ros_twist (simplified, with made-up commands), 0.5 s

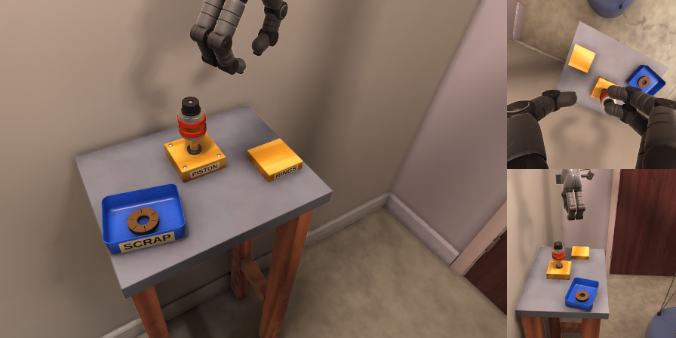R 776 -82 217, 0 0 -100, -10 99 0, 45, tips 0 -34 159, 15 33 161, -15 33 160. Camera 428 280 476, 47 -54 -70, -72 -69 5

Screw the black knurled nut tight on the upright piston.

twist: {linear: {x: -0.015, y: -0.015, z: 0.007}, angular: {x: 0.00, y: 0.00, z: 0.00}}
gripper: {position: 0.045}
thumb: {thumb_x: 0.000, thumb_y: 0.000, thumb_z: 0.000}
index: {index_x: 0.000, index_y: 0.000, index_z: 0.000}
middle: {middle_x: 0.000, middle_y: 0.000, middle_z: 0.000}
